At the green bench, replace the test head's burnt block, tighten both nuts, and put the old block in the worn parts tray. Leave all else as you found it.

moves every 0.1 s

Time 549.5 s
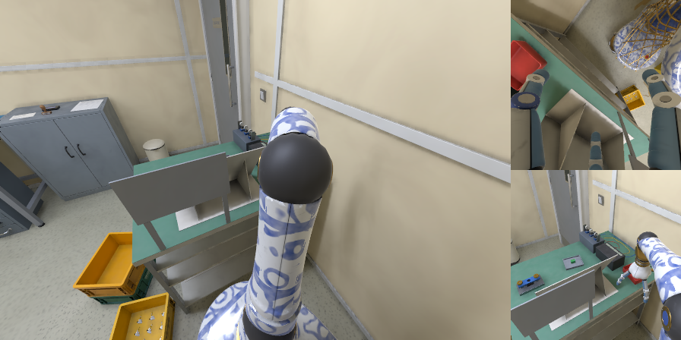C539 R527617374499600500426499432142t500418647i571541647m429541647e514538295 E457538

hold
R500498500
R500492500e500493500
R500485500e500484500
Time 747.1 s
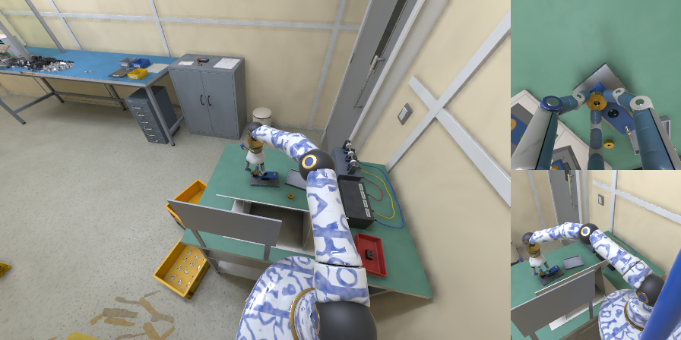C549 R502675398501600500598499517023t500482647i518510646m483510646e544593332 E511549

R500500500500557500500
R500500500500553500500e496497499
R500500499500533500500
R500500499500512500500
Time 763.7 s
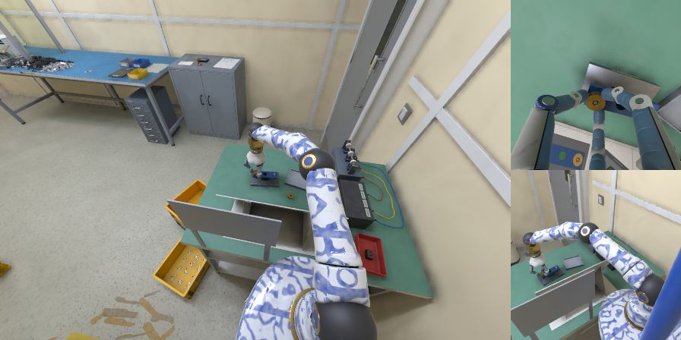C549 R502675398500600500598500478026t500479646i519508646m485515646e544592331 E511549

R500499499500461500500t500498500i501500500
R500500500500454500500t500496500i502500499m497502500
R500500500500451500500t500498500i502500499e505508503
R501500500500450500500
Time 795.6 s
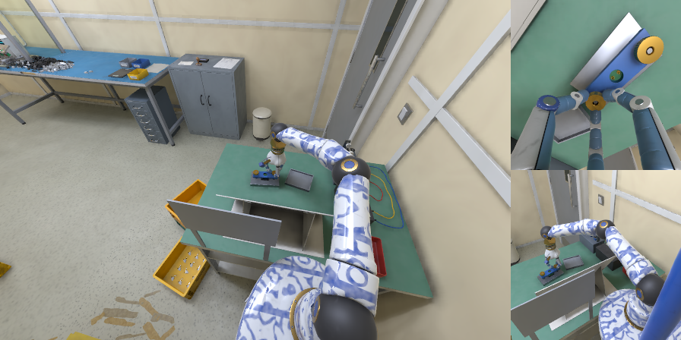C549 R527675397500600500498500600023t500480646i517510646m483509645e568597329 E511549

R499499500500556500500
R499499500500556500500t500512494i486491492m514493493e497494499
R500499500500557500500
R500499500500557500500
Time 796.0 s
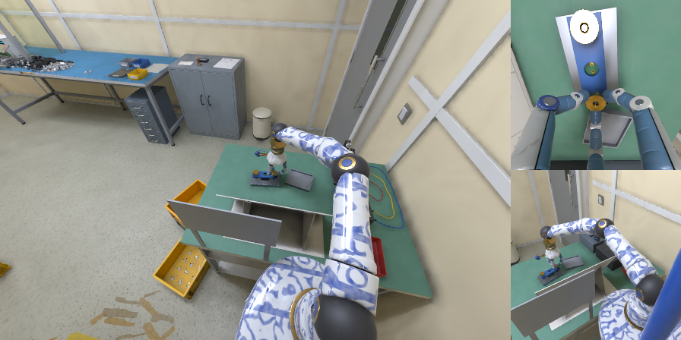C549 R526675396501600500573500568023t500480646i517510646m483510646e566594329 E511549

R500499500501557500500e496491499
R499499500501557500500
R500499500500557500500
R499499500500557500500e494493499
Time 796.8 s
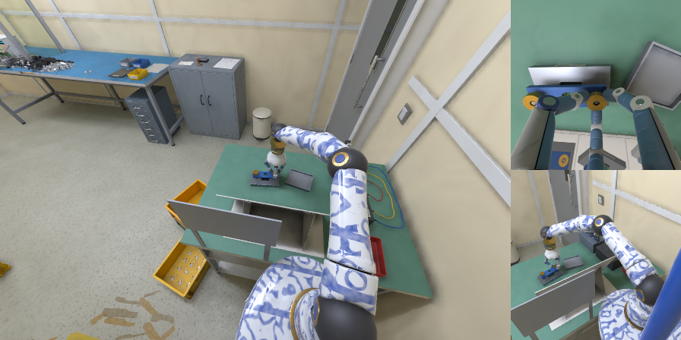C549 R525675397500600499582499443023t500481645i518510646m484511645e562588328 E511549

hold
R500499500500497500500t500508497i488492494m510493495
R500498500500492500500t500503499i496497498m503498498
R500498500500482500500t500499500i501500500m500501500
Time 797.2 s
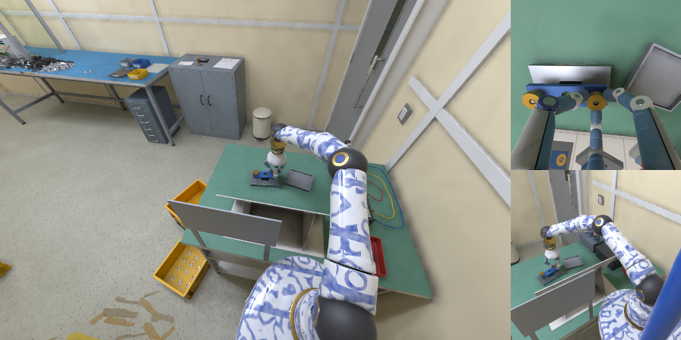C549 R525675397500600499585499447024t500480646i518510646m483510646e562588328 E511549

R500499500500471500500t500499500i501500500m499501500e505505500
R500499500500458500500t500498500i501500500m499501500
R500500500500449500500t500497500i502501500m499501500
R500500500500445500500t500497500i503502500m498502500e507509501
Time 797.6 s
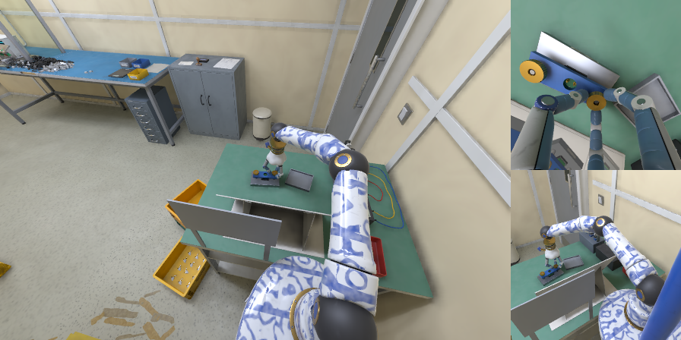C549 R525675396501600500600499503029t500478646i520511647m481512646e564590328 E511549

R500500500500443500500
R501500500500443500500
R499500500500444500500t500499500i501501500e506508500
R499500499500444500500t500498500m498500500
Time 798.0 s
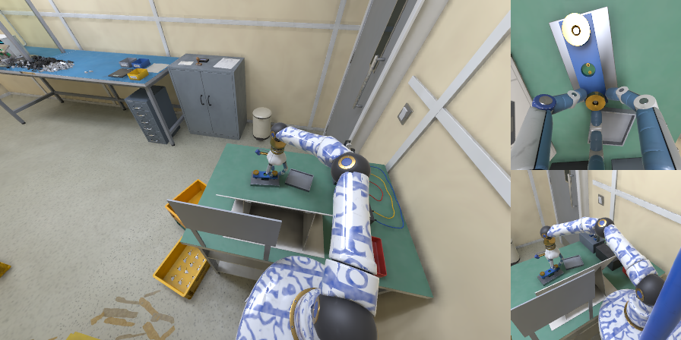C549 R526674396501600501564499577034t500476646i522513647m479513646e567594329 E511549

R500500500500444500500
R500500500500443500500t500498501i501500500e504508501
R500500500499443500500
R501500500499444500500e503509501
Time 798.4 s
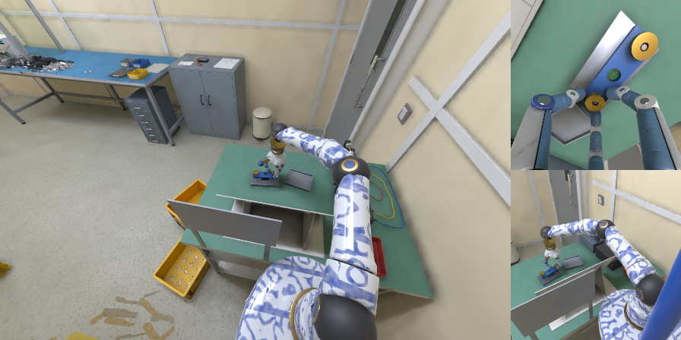C549 R526675397500600501485499599037t500473647i523513647m477513646e568597329 E511549

R500500500500444500500
R500501499500443500500e504507500
R500500500500444500500
R500500500500444500500e503507500
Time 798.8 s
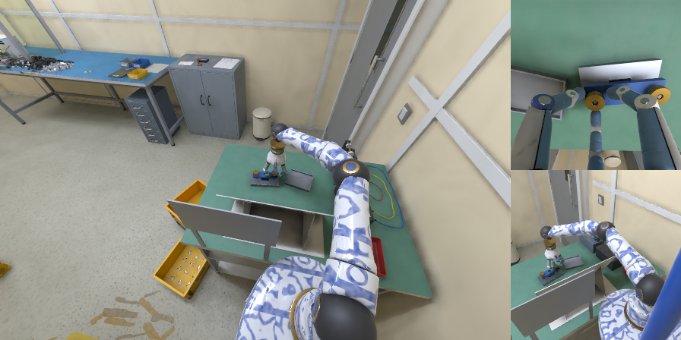C549 R526675397499600500417499555037t500473647i523513647m477513646e569600329 E511549

R500500499500443500500
R500499500500443500500
R500500499500444500500e503507500
R500500499500444500500
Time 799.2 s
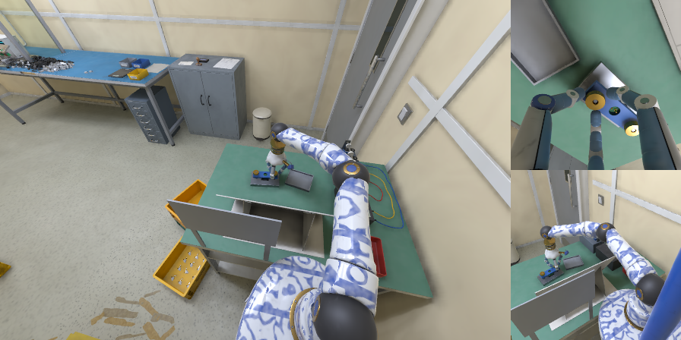C549 R526675398499600500403499474037t500473647i523513647m477513646e571602330 E511549

R500500500501444500500
R500499500501444500500e502505501
R500499500500443500500
R500500500500443500500
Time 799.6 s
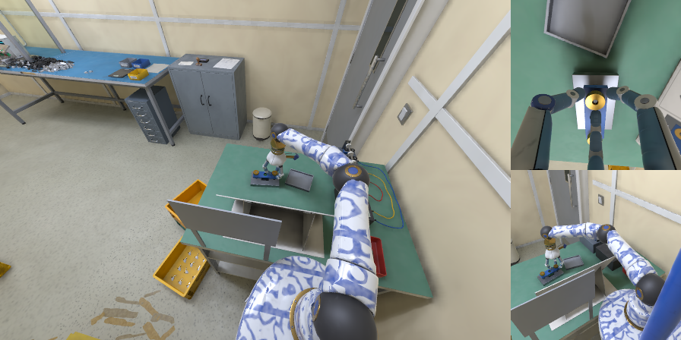C549 R525675397499600499455499411037t500473647i523513647m477513646e571605330 E511549

R500500500500446500500e501505500
R500499500500456500500
R500500500500468500500
R500500500501480500500
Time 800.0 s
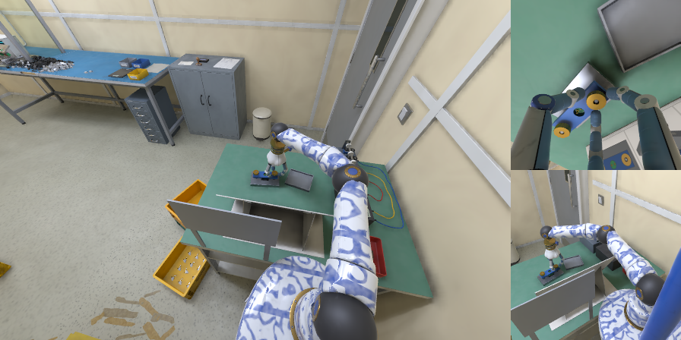C549 R525675397500600499520499402037t500473647i523513647m477513646e571606330 E511549

R500500500500489500500
R501499500500495500500
hold
hold
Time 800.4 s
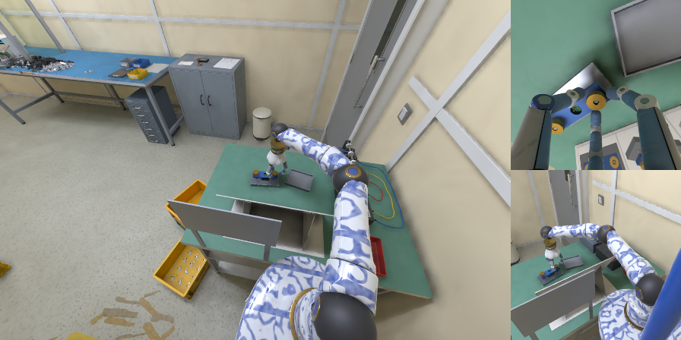C549 R525675397500600499530499405037t500473647i523513647m477513646e572606330 E511549

R500500500
hold
hold
R500500500500501500500t500504500i497499500m501499501
R500500500500502500500t500506500i495498500m503498501
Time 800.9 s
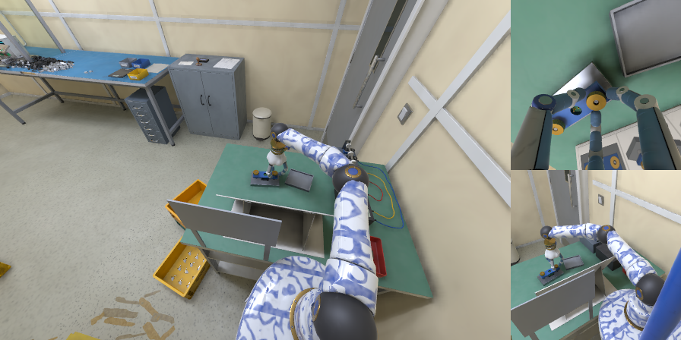C549 R525675397500600499529499404035t500475647i522513647m477513647e571606330 E511549

R500500500500504500500t500506500i495497500m504498500
R500500500500507500500t500506500i495497500m505497500
R500500500500513500500t500503500i495497500m505497500e500501500
R500500500500520500500t500500499i499500500m505497500
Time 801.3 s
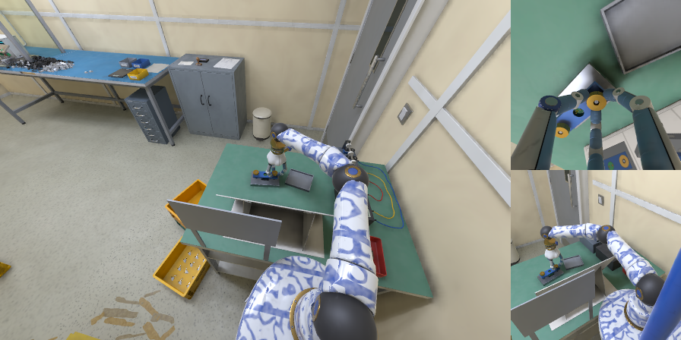C549 R525675397500600499514499401026t500480647i519510648m482511648e571605330 E511549

R500500500500529500500t500505498i494497498m504497498
R500500500500538500500t500510496i488495494m510493494e500500500
R500500500500547500500t500512495i485493492m512492492
R499500500500554500500t500512495i483493491m513491492
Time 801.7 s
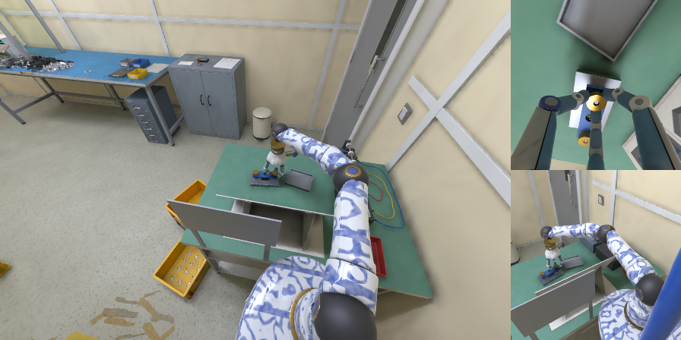C549 R526675398500600500455499411023t500481646i518509647m483510646e571605330 E511549

R499499500500556500500t500512495i482492491m515491492e498496500
R499499499500557500500t500513494i481492490m515490491
R499499500500557500500e499496499
R499499500500557500500
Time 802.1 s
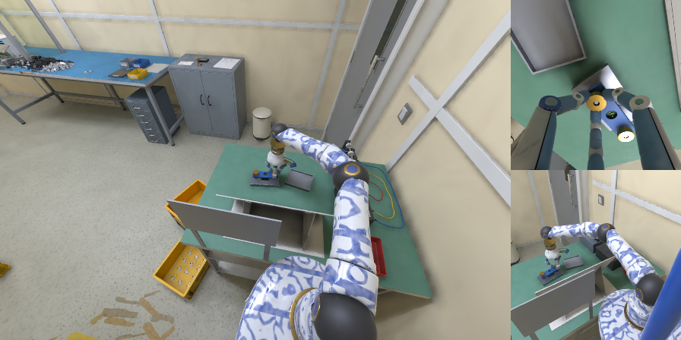C549 R526675398500600500403500475023t500481646i518509647m483510646e570603330 E511549

R499499500500557501500
R499499499500557501500e499495500
R499499500500556500500
R499499500500556500500e498496500
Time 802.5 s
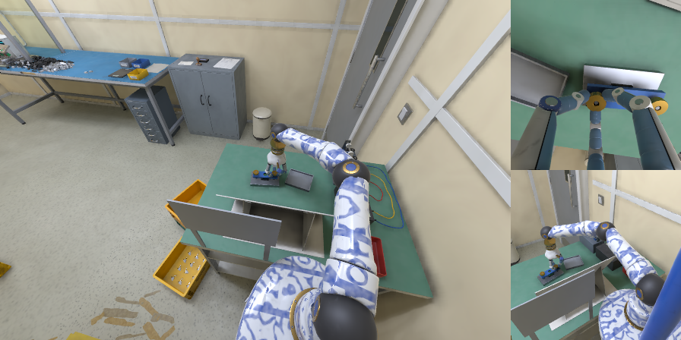C549 R527675397500600500417500556023t500481646i518509646m482509646e569600329 E511549

R499499500500557500500
R499499501500557501500
R499499501501557500500i482493491m516492492e498495499
R500499501501557500500
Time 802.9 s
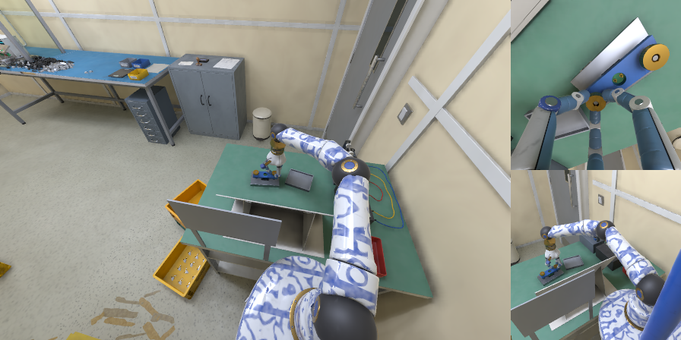C549 R527675397501600501487499599023t500481646i517509646m482509646e568598329 E511549

R500499501500556500500
R500499501500556500500e496493499
R500499501501557500500
R500499500501557500500e498493499
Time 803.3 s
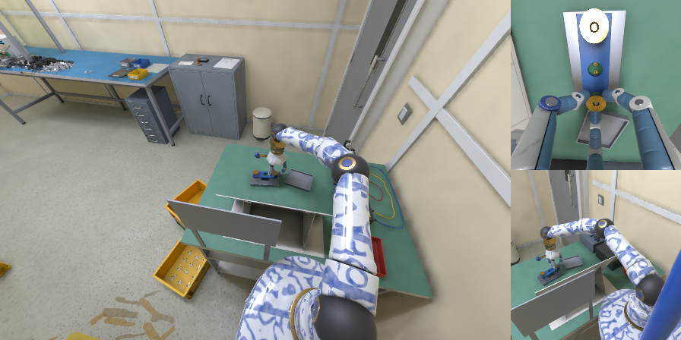C549 R526675396501600500565499576023t500482646i517510646m482509646e567595329 E511549

R501499500500557500500
R501499500500557500500i483492491m518492491
R501499500500557500500e495492499
R501499500501557500500
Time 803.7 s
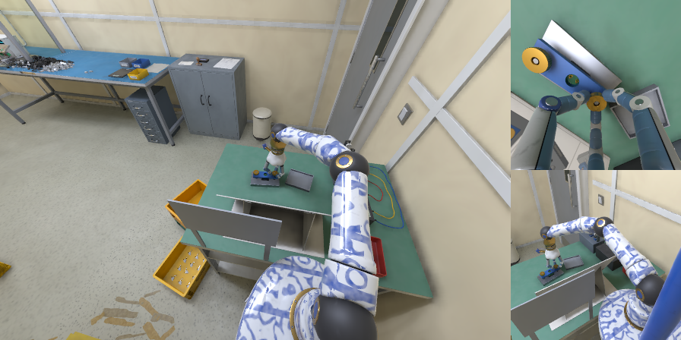C549 R525675396500600499600500501023t500482646i517509646m482510646e565592329 E511549

R501499500501556500500e495492499
R500499500500552500500
R500499500500533500500
R500499499500512500500
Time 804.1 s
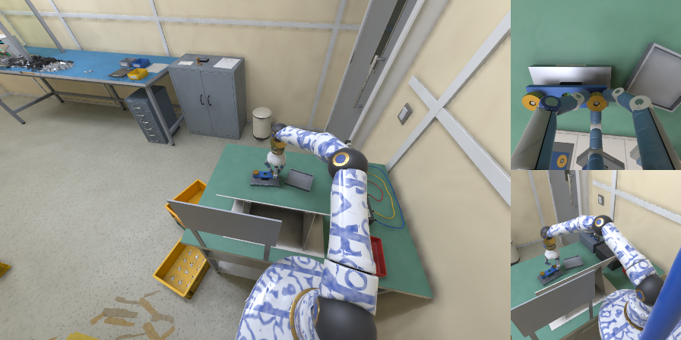C549 R525675397500600500583500444023t500482646i517509646m483510646e562588328 E511549

Rt500510496i484494493m515492493
Rt500508497i486496494m512494494
Rt500507497i489496495m510495495
R501499500500497500500t500503499i496499499m503498499
R501499500500493500500t500500499i500500499m499500500
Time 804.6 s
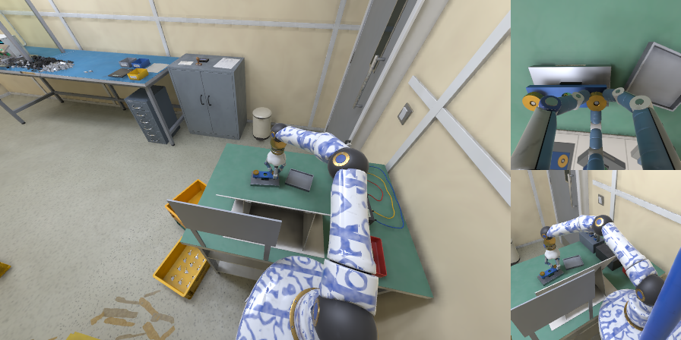C549 R525675397500600499583500445024t500481647i518510647m482510647e562588328 E511549

R501499500500483500500t500499500i501500500m499501500
R500499499500471500500t500499500i502500500m499501500e505505501
R500499499500458500500t500498500i502501500m499502500
R500500500500449500500t500494500i505503500m496503500e506508501
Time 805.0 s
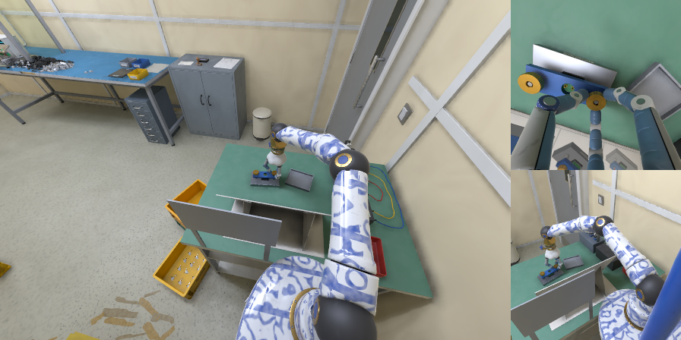C549 R525675396500600500599500483029t500478647i520511647m480511647e564590328 E511549

R500500500500445500500t500494500m497502500
R500500500500444500500t500496500i502502500e506509501
R500500500500443500500
R500500500500443500500e505509501
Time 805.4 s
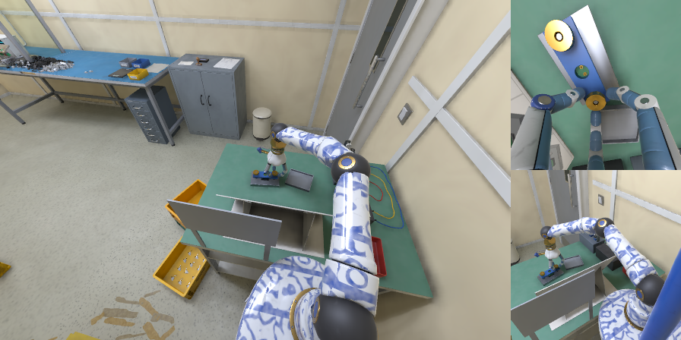C549 R526675396501600500579500561037t500473647i523513647m477513647e566594329 E511549

R500500499500444500500
R500501499500444500500
R500501499500443500500e504508501
R500500500500443500500
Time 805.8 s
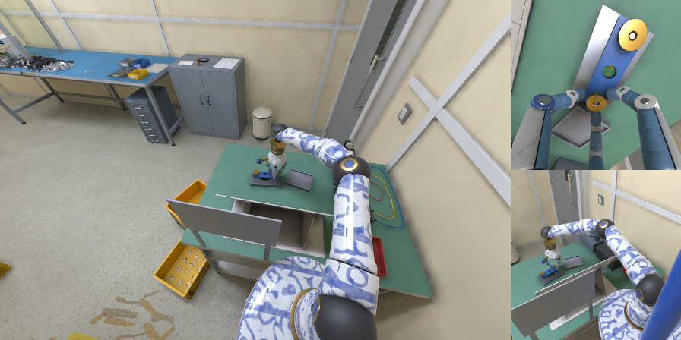C549 R527675396500600501506499600037t500473647i523513647m477513647e568596329 E511549

R500499500500444500500e504508501
R499500500500444500500
R500500500500444500500
R500500501500444500500e502508501
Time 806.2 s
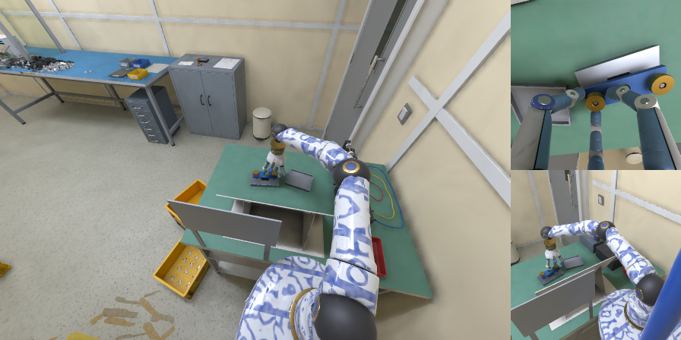C549 R527675397499600501430499571037t500473647i523513647m477513647e570599329 E511549

R500500501500443500500
R501500500500443500500
R500499500500444500500e502506500
R500499500500444500500
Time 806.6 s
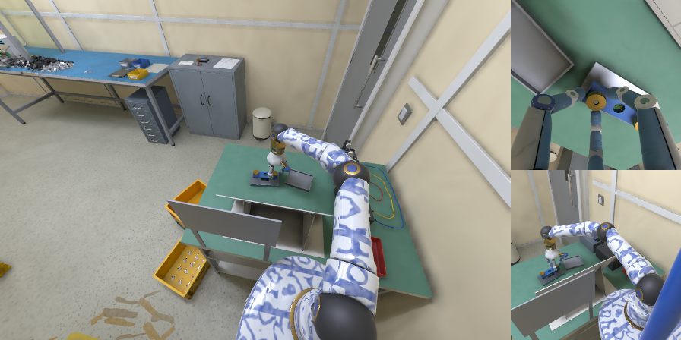C549 R526675398499600500400499495037t500473647i523513647m477513647e570602330 E511549

R500500500500444500500e501505500
R499500500501444500500
R500500500501443500500e502507501
R500499500500443500500
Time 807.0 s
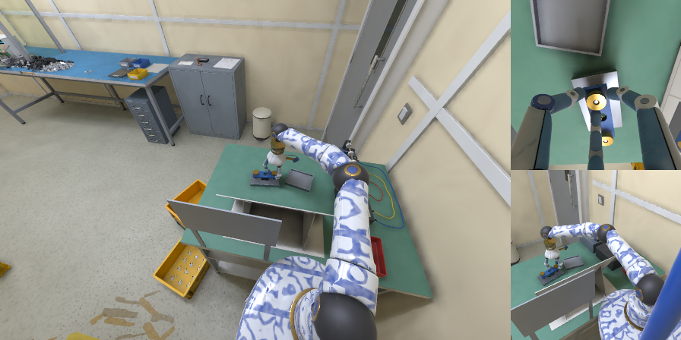C549 R526675398499600500437499422037t500473647i523513647m477513647e571604330 E511549

R500500499500444500500
R500499500501446500500e501503501
R500499500501455500500
R500500500500467500500
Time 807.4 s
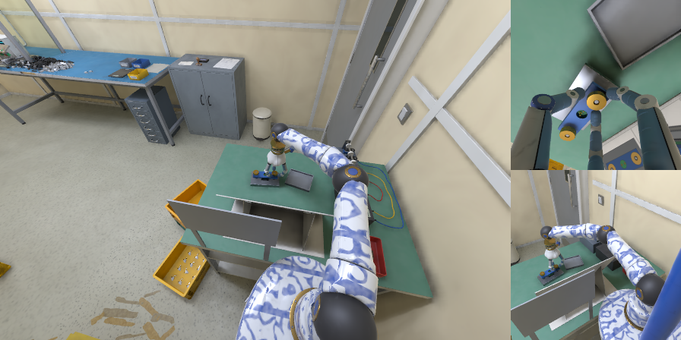C549 R525675397499600499510499400037t500473647i523513647m477513647e571606330 E511549

R500500500500480500500
R500500500500489500500
hold
hold
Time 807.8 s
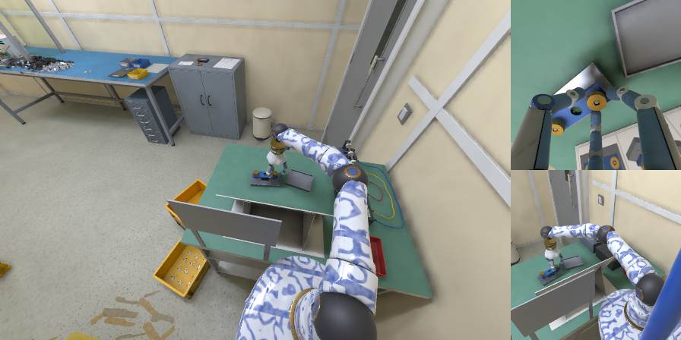C549 R525675397500600499530499405037t500473647i523513647m477513647e571606330 E511549

hold
R501499499500501500500t500506500i495497500m505497500
R501499499500502500500
R501500500500504500500t500506500i495497500m505497500
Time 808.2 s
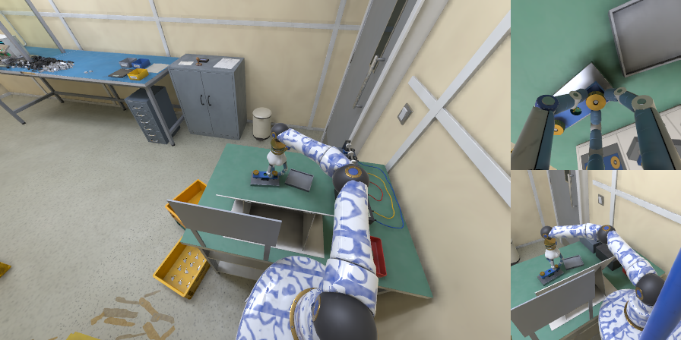C549 R525675397500600499528499404028t500478647i519511647m481511647e572606330 E511549

R501500500500507500500t500506500i495497500m505497500e501503500
R500500499500513500500t500501500i498499500m501499500
R500500499500520500500t500505497i493496496m507496496
R500501500500529500500t500510495i487494493m513492493
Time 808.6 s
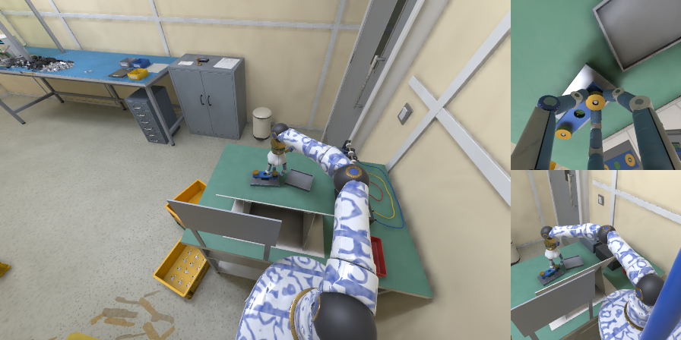C549 R526675397499600499504499400025t500479647i518510647m483510647e572605330 E511549

R500500500500538500500e499500501
R500499500500546500500t500510496i487494494
R500500499500551500500t500511495i486492493m513491493
R500499499500553500500t500512495i484491492m515490492e499495500
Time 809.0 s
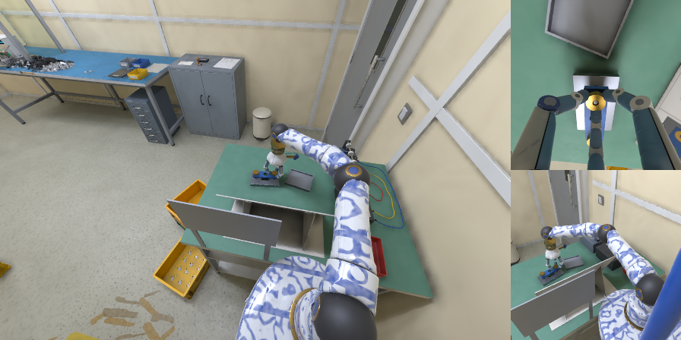C549 R526675398499600500439500421024t500480646i517510646m483510646e572604329 E511549

R501499500499554500500t500513494i484491491m516490491
R501499500499554500500e498497500
R500499499500554500500
R500499500500554500500e499495499
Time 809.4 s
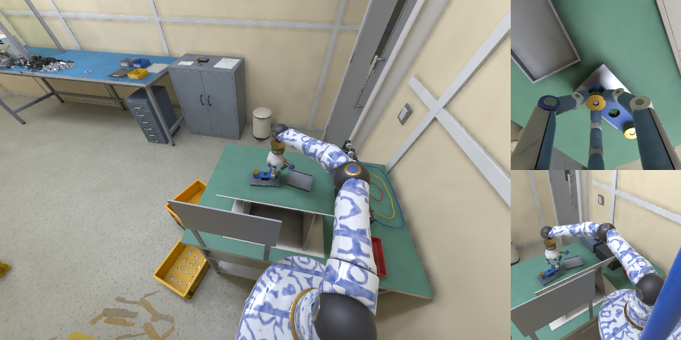C549 R526675397499600500401499489023t500481646i517510646m483510646e571603329 E511549

R500499500500554500500
R500499499500554500500e498494500
R500499499500553500500
R500498499500553500500e498496500
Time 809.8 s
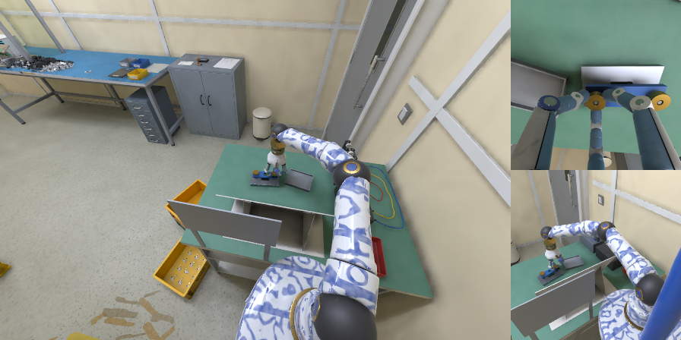C549 R527675397500600501423499564023t500481646i517510646m483510646e570600329 E511549

R500499499500554500500
R500499499500554500500
R500498499500554500500e498495500
R500498499500554500500
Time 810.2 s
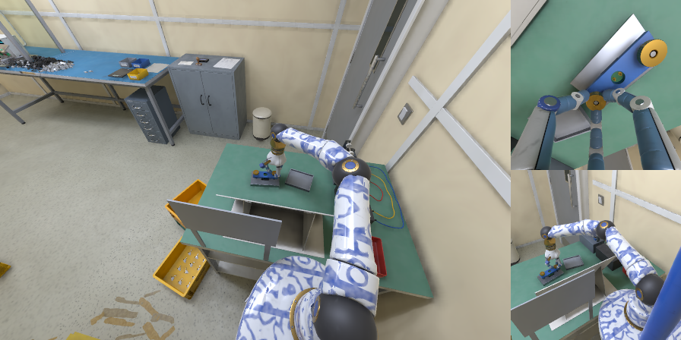C549 R527675396501600501493499600023t500481646i517510646m483510646e569598329 E511549

R500499499500554501500
R500499499500553500500
R499498499500553500500e497494499
R499499499500554500500i483490491m514489492
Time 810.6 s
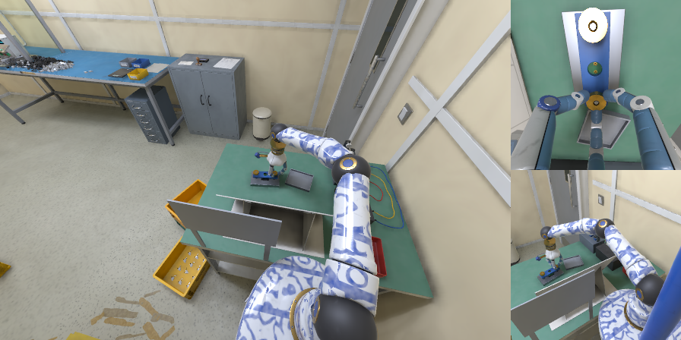C549 R526675396501600500566499575023t500481646i518510646m484511646e567595329 E511549

R500499499500552500500
R500498499500543500500
R500499500500532500500e499496498
R500499500500522500500
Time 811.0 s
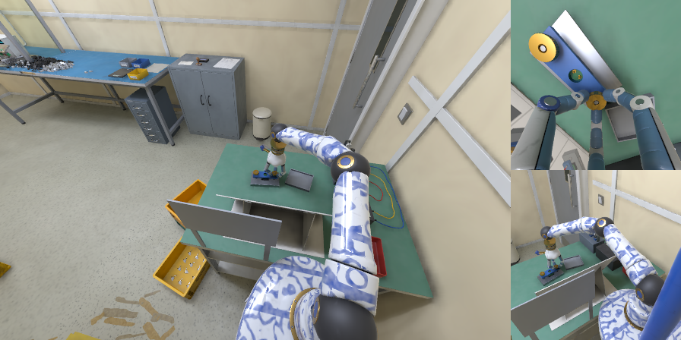C549 R526675396501600499597500526023t500481646i518510646m484510646e565592329 E511549

R500498500500515500500t500510496i485492493m511490494
Ri485493493
R500499500501502500500t500512495i483492492m512489493
Rt500513494i482492491m513488492
